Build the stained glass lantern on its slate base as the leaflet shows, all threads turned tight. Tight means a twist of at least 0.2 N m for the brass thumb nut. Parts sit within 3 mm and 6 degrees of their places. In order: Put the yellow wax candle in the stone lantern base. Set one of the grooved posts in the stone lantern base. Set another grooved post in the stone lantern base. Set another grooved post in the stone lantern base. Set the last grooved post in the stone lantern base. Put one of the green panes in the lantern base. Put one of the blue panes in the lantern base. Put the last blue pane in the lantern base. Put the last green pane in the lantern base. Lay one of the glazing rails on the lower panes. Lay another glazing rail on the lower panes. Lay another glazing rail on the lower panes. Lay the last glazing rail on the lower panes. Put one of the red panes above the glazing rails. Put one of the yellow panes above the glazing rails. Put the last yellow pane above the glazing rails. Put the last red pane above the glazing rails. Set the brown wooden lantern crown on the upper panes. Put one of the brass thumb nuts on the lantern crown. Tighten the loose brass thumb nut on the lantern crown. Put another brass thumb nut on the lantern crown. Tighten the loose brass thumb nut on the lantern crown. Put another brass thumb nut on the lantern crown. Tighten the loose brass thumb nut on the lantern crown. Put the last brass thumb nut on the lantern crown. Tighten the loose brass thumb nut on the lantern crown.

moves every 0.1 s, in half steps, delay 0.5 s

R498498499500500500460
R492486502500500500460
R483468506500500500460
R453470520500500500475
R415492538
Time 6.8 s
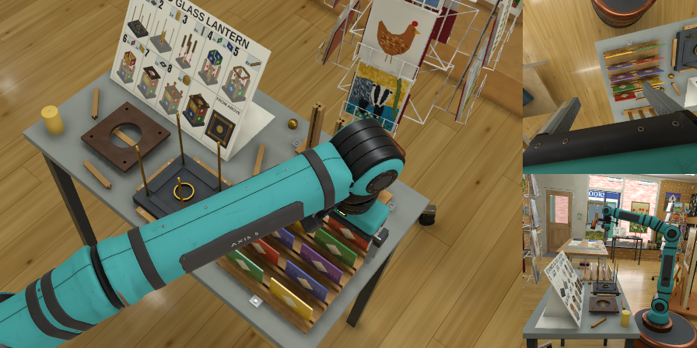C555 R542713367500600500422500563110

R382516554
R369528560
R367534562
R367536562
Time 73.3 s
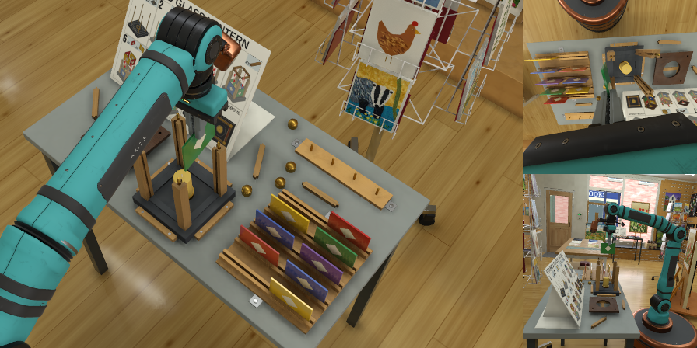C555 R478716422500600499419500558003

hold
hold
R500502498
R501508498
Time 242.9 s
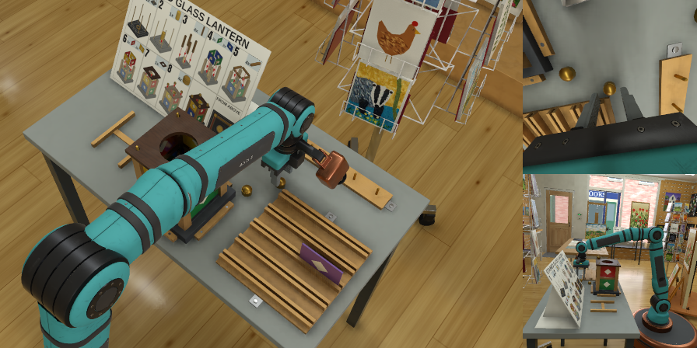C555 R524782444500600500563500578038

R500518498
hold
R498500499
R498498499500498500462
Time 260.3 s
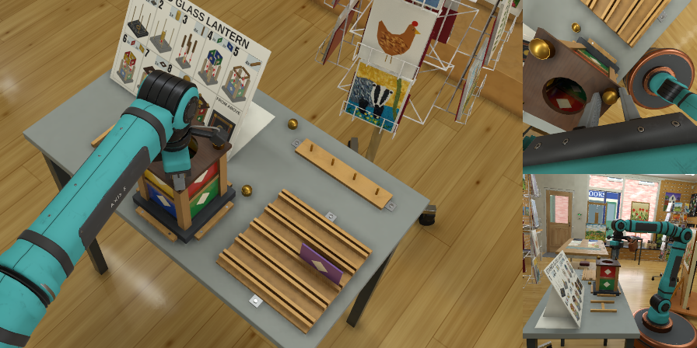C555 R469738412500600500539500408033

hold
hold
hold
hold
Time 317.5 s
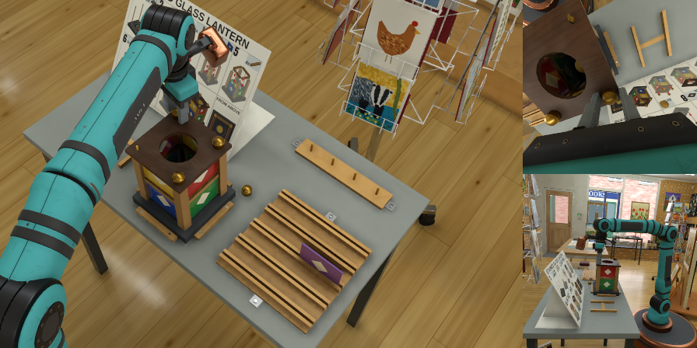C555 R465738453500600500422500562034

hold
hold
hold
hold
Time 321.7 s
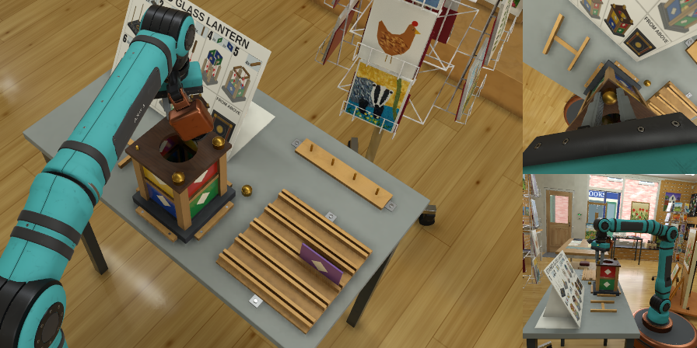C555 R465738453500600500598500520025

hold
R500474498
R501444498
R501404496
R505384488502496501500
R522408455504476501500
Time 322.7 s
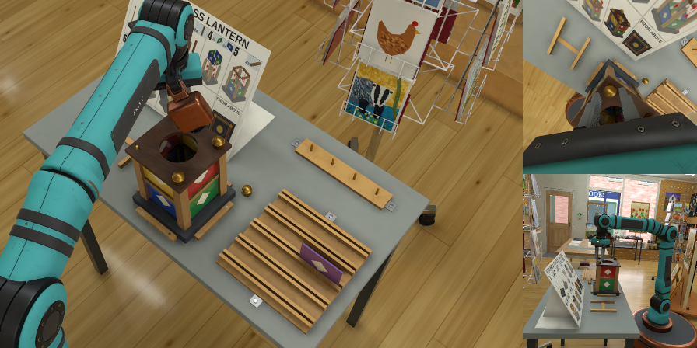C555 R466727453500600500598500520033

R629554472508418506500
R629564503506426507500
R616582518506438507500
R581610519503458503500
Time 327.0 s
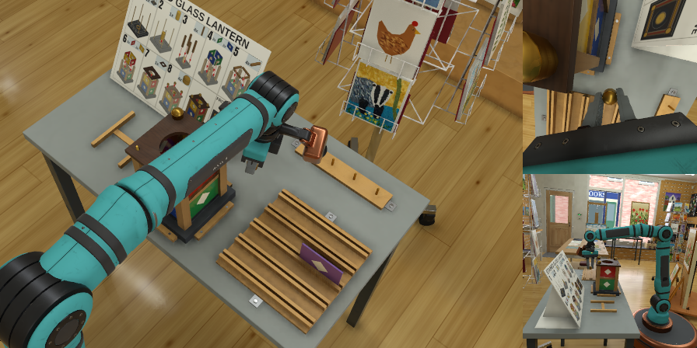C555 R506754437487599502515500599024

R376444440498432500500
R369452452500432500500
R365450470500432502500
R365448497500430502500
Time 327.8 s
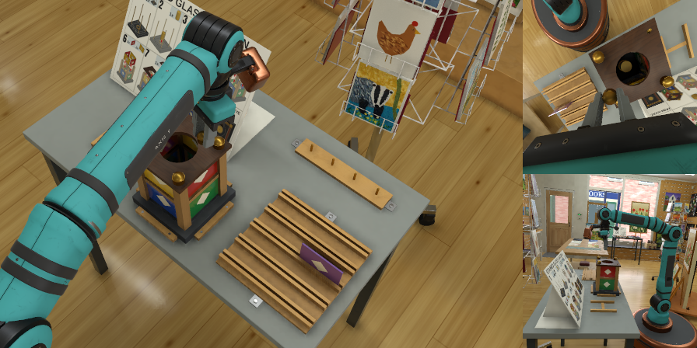C555 R475719423491599490431501573024

R469606518500436502500
R494608501500454502500
R500584498502470501500
R500544498502484500500
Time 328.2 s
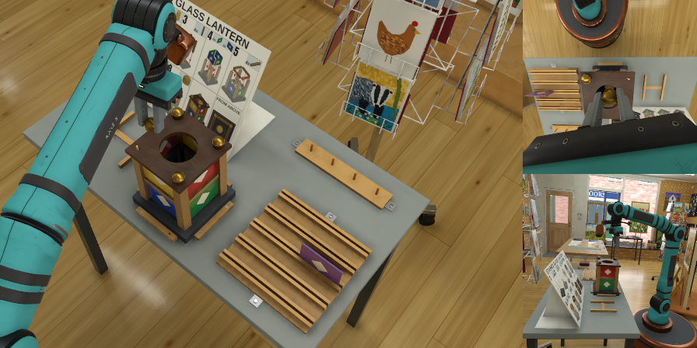C555 R452712427496599487406501534024

R500516498
R501500498500498500500
R501498498
hold
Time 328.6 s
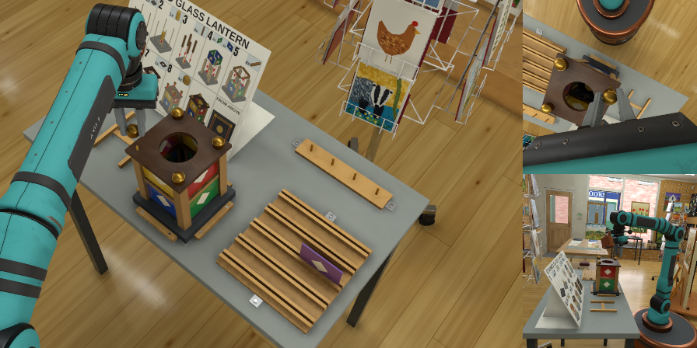C555 R446729430501599486400500496024

hold
R500504498502500500500
R500510498
R500512498
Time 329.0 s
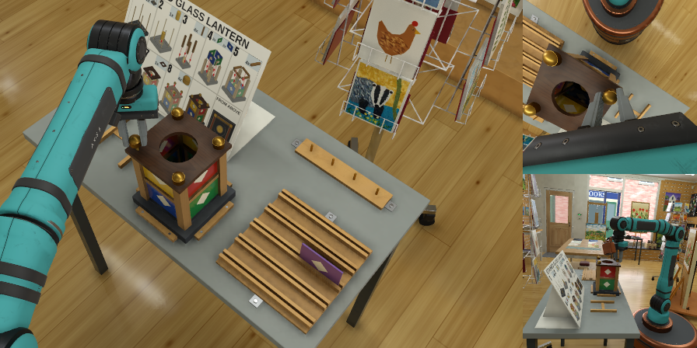C555 R446733430501599486400500491024

R500510498
R501510498
R501510498
hold
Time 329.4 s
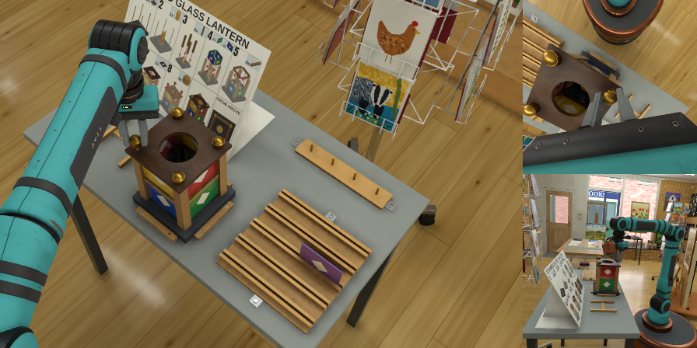C555 R447734430501599486400500491024

R500502498502500500500
hold
hold
R500502498500500500510
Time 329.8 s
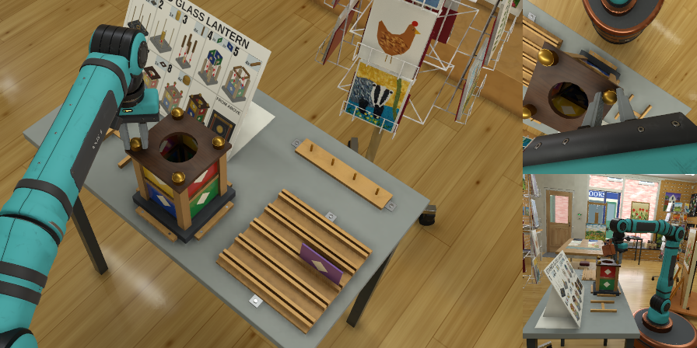C555 R447737430501599486400500491024

R500502498500500500509
hold
hold
hold
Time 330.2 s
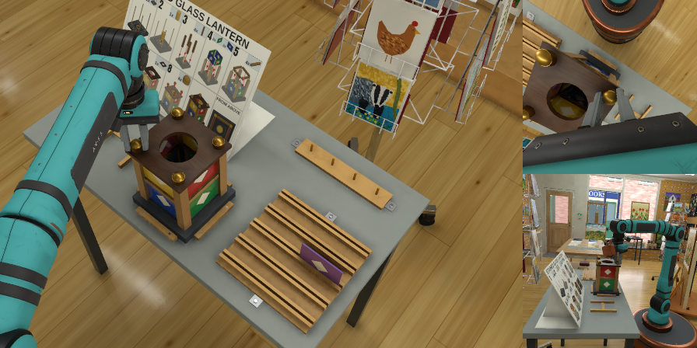C555 R447737430501599487400500491024

hold
R500496500515500502500
R500496500528492503500
R500494498526454504500
R500496498513410503500
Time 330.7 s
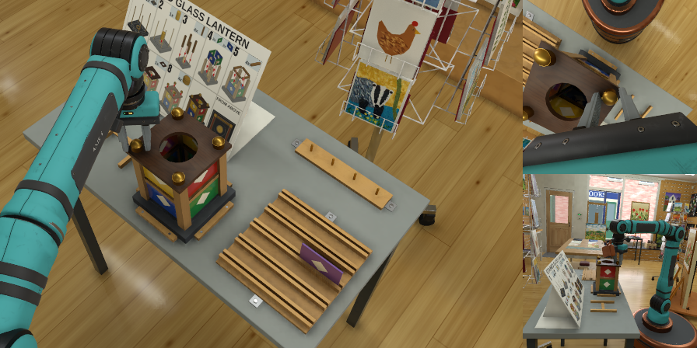C555 R447738430501599487400500491033

R500500500502380501500
R502500500500372500500
R501498498500370500500
R499496496500370500500
R500498498500370500500
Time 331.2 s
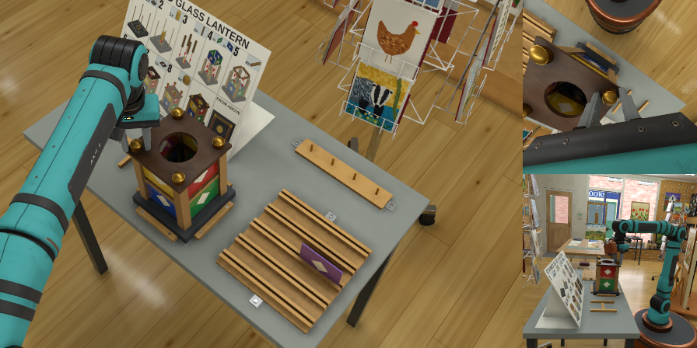C555 R446737430500600500403500475033

R500498498498372500500
R500498498498372500500
R500498498498372500500
R500498498500370500500
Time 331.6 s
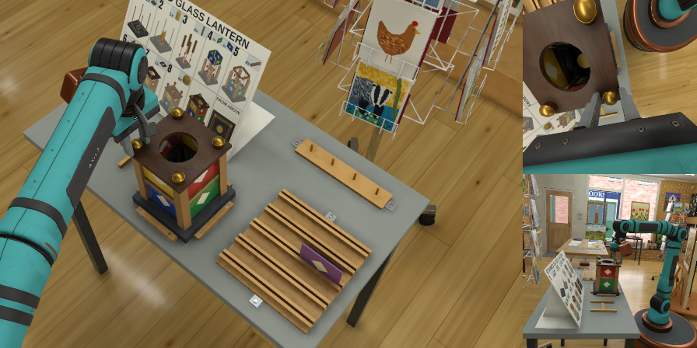C555 R447737431500600500451501413033

R500498498500370500500
R500498498500392500500
R500498498500436500500
R500498498500476500467
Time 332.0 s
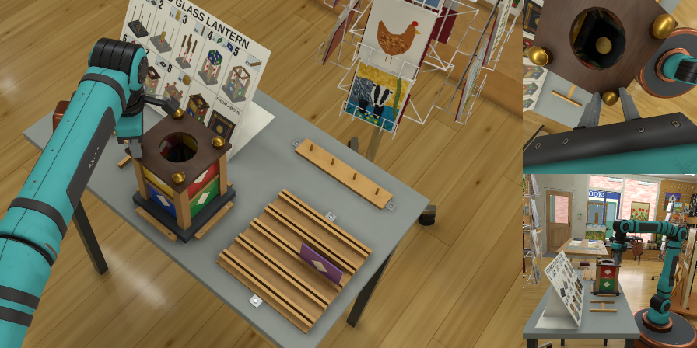C555 R447737431500600500531500405033

hold
hold
hold
hold
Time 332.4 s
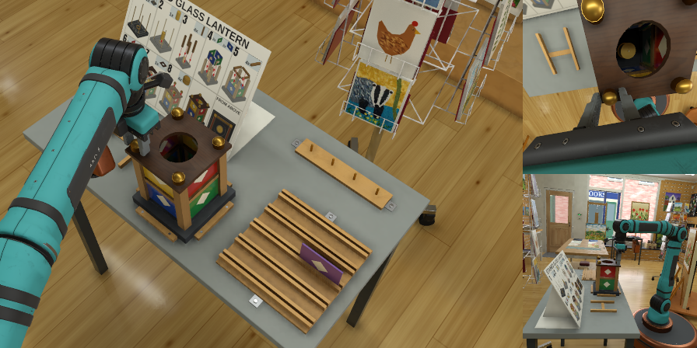C555 R447737431500600500588500452033

hold
R500498498500546500500
R500498498500590500500
R500498498500622500500
R500498498500626500500
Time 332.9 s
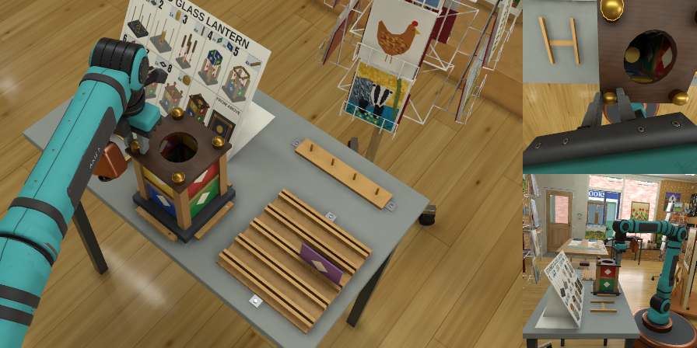C555 R447738431500600500590500457025

R500498498500628500500
R500498498500628500500
R500498498500628500500
R500498498500626500500
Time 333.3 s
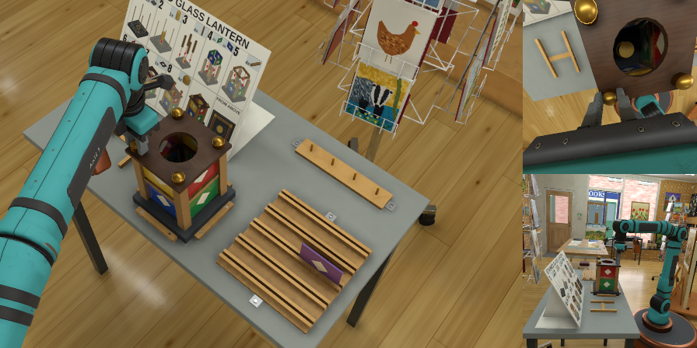C555 R447738431500600500562500422025

R500498498500626500500
R500498498502628500500
R500498500502628500500
R500498500502628500500
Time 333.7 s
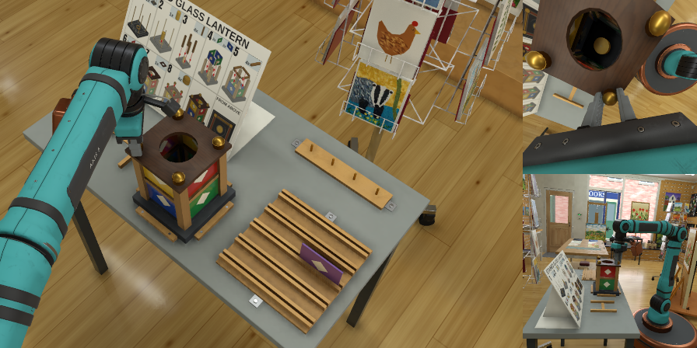C555 R447738431500600500486500401025

R500498500502628500500
R500498500502628500500
R500498500500626500500
R500498500500626498500
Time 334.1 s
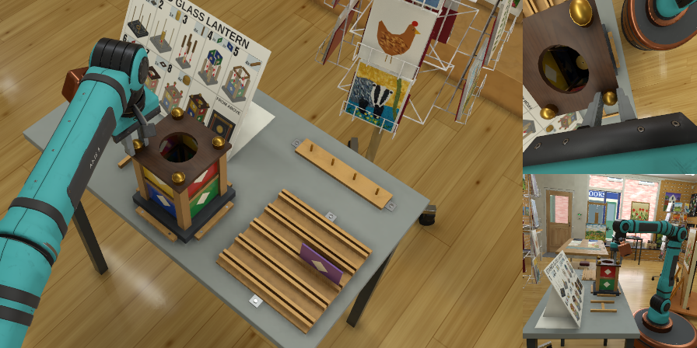C555 R447738430500600500418500443025

R500498500500628498500
R500498500501628498500
R502498500501628498500
R502498500501628498500
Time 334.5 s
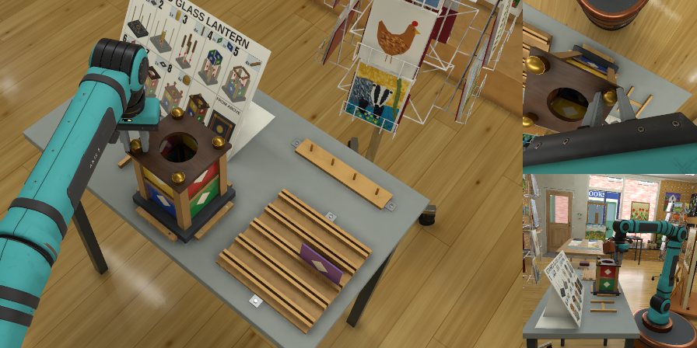C555 R446738430499600500402499520025

R502498500500628498500
R502498500500626498500
R502498500500626498500
R502498500500628498500
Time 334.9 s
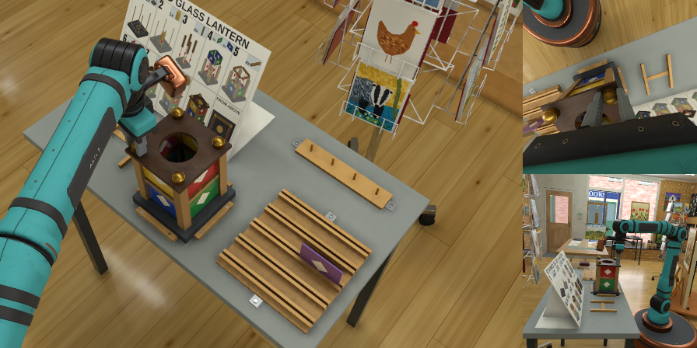C555 R446738431499600500448500585025

R501498498500628500500
R501498498500628500500
R501498498500626500500
R501498498500628500500
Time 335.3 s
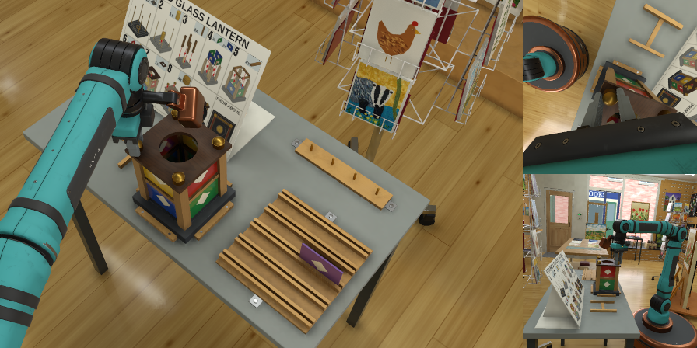C555 R446738431500600500526500597025

R501498498500606500500
R501498498498564500500
R501498498500524500510
R501498498500504500508
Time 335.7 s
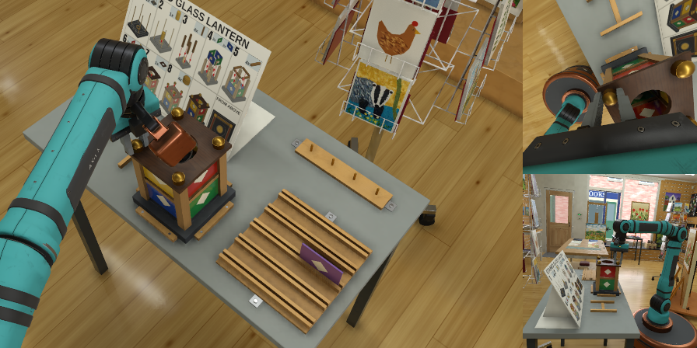C555 R446738431500600500588500547025

hold
hold
hold
hold
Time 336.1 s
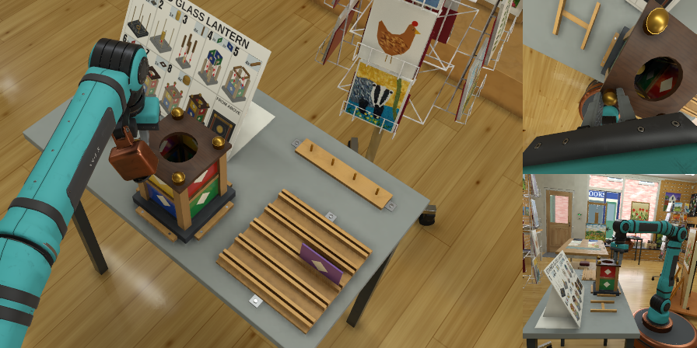C555 R447738431500600500600500500036

hold
hold
hold
hold
R499498496500456500500
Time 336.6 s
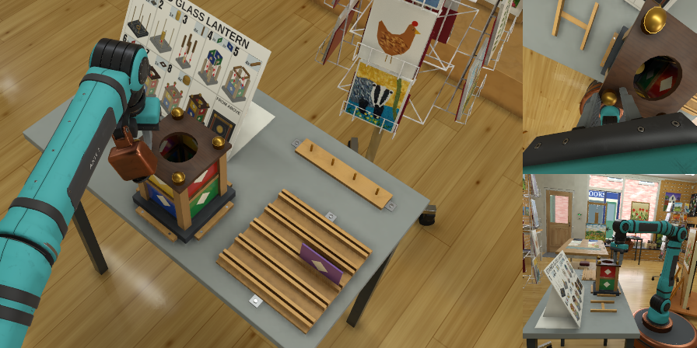C555 R447738431500600500600500501033

R499498496500410500500
R500498498500378500500
R500498498500372500500
R500498498500372500500
R500496498502372500500
R500496498502372500500
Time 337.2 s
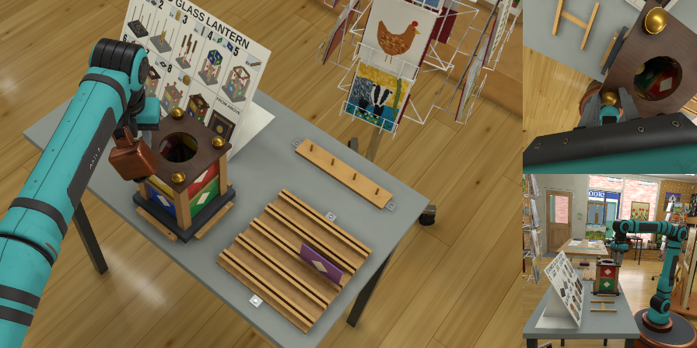C555 R447738431500600500599500515033

R500498498502372500500
R499498496500374500500
R500498498500374500500
R500498498502372500500
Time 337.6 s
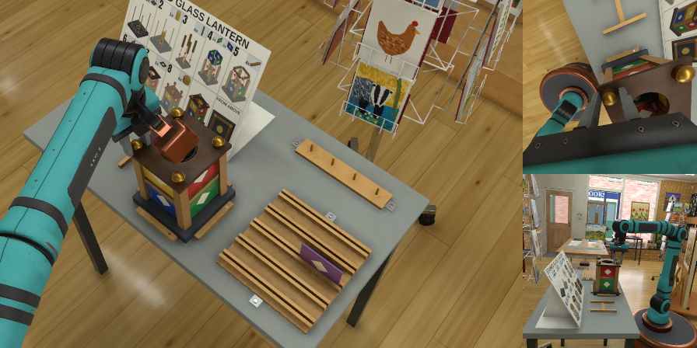C555 R447738431500600500557501582033

R500498498502372500500
R499498496502372500500
R499498496500374500500
R500498498500374500500
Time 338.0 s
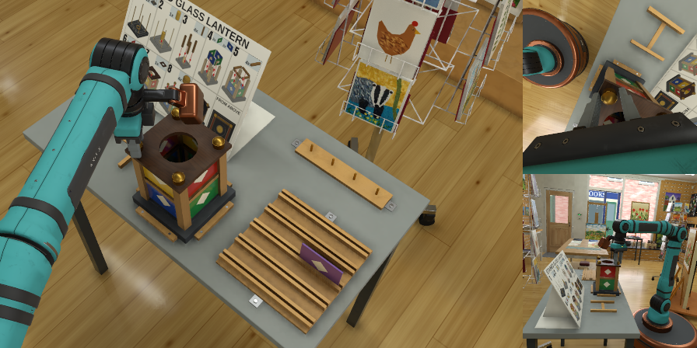C555 R447738431500600499479501598033

R500498498500374502500
R500498498500372502500
R500498498500372500500
R500496498500372500500
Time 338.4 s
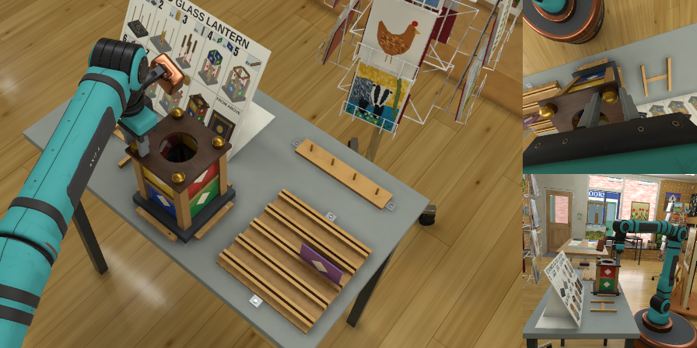C555 R447738431500600500414500552033

R500496498500372500500
R501498498500372502500
R501498498500374500500
R500498498500374500500
